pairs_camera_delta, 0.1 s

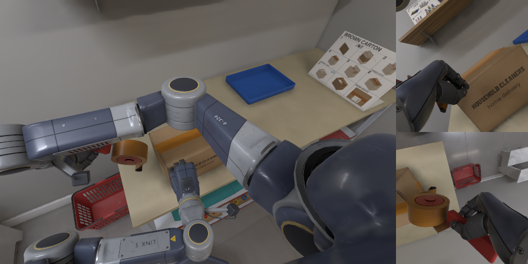R -289 43 524, 21 -39 90, -44 78 44, 10, tips 29 32 123, 19 63 126, 4 52 123, -12 51 120, -27 54 108. L -36 126 614, -15 0 99, 18 98 3, 0, tips 14 -43 123, 23 -50 126, 4 -51 125, -12 -51 122, -28 -53 110. Base. Head -29 51. Camera 752, 0 -63 -77

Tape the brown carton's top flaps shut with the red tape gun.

R: position x=-11 y=+10 z=+2 rotation rx=+3.3 ry=+4.8 rz=-4.4 grip=-10 thumb thumb_x=-17 thumb_y=+32 thumb_z=-15 index index_x=+1 index_y=-29 index_z=-12 middle middle_x=+1 middle_y=-6 middle_z=-3 ring ring_x=+0 ring_y=-1 ring_z=+0 little little_x=+0 little_y=+0 little_z=+0 | L: position x=+0 y=+0 z=+0 grip=+1 thumb thumb_x=+0 thumb_y=-1 thumb_z=-1 index index_x=-1 index_y=+0 index_z=+0 middle middle_x=+0 middle_y=+1 middle_z=+0 little little_x=+0 little_y=+0 little_z=+0 | base forward=+0 left=+0 turn_left=+0.0
